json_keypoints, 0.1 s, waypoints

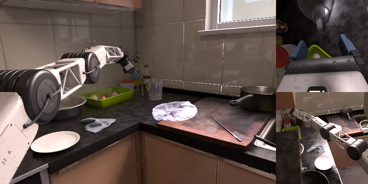R 1161 607 188, 44 -37 -82, -64 -77 0, 94. Camera 92 -402 413, 71 66 -23, 67 -74 -5
{"arm": {"points": [1107.8, 651.1, 286.5, 1197.1, 650.7, 188.2, 1124.0, 563.3, 188.1]}}

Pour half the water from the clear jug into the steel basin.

{"arm": {"points": [1111.7, 646.4, 282.1, 1187.5, 631.7, 183.1, 1140.5, 574.5, 183.2]}}
